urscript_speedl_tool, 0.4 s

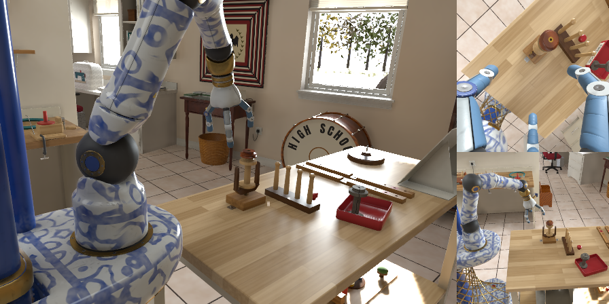R 15 238 1012, 16 95 26, 86 -1 -51, 124, tips 0 -70 147, 61 35 147, -60 34 146. Base. Camera 518, 1 29 96, 100 -4 0

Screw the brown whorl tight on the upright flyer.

speedl(in_tool([-0.037, -0.002, -0.020, -0.02, 0.09, -0.11]), a=5)
rq_move(31)
set_thumb([0.000, 0.000, 0.000])
set_index([0.000, 0.000, 0.000])
set_middle([0.000, 0.000, 0.000])
set_base([0.000, 0.000, 0.000])
